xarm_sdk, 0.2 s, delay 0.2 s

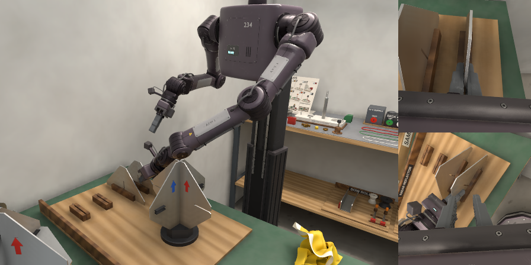R 388 -231 240, 57 -1 -82, -62 -66 -42, 26. L 479 -173 64, 11 -73 -68, -99 -14 -1, 3. Base. Camera 1026 764 634, -63 -70 -33, -75 66 2
right.set_servo_cartesian([387.7, -231.4, 239.9, -152.7, -22.5, -54.4])
right.set_gripper_position(200)
left.set_servo_cartesian([479.0, -173.5, 63.8, -179.4, -47.2, -82.2])
left.set_gripper_position(22)
base.move(0.0, 0.0, 0.0)

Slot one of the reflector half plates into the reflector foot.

right.set_servo_cartesian([387.7, -231.2, 240.1, -152.8, -22.6, -54.4])
left.set_servo_cartesian([479.6, -173.2, 89.0, -179.4, -47.2, -82.3])
left.set_gripper_position(0)
base.move(0.1, 0.2, 0.0)
